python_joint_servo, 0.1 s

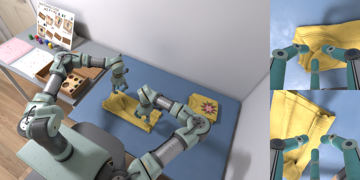R joints 97 30 -100 112 -117 99 56, 446 -107 87, 0 0 -100, -100 9 0, 28, tips 0 -23 145, 18 11 145, -19 11 145. L joints 97 28 -100 90 -115 100 -37, 540 132 89, 0 0 -100, 39 -92 0, 29, tips 0 24 146, 19 -11 145, -19 -11 145. Torso joints 301. Base. Camera -24 -304 1016, 53 30 -79, 50 -86 1
right.servo_j([1.699, 0.524, -1.742, 1.959, -2.041, 1.723, 0.981])
right.gripper.move(0.028)
right.move_thumb(0.000, -0.023, 0.145)
right.move_index(0.018, 0.011, 0.145)
right.move_middle(-0.019, 0.011, 0.145)
left.servo_j([1.685, 0.480, -1.745, 1.566, -2.012, 1.749, -0.644])
left.gripper.move(0.029)
left.move_thumb(0.000, 0.024, 0.146)
left.move_index(0.019, -0.011, 0.145)
left.move_middle(-0.019, -0.011, 0.145)
torso.move(0.301)
base.move(0.000, 0.000, 0.000)

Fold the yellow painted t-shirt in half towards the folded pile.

right.servo_j([1.686, 0.451, -1.711, 1.941, -2.050, 1.750, 1.128])
right.gripper.move(0.036)
right.move_thumb(0.000, -0.026, 0.147)
right.move_index(0.022, 0.013, 0.147)
right.move_middle(-0.023, 0.013, 0.147)
left.servo_j([1.691, 0.487, -1.757, 1.543, -1.996, 1.729, -0.775])
left.gripper.move(0.036)
left.move_thumb(0.000, 0.026, 0.147)
left.move_index(0.022, -0.013, 0.147)
left.move_middle(-0.023, -0.013, 0.147)
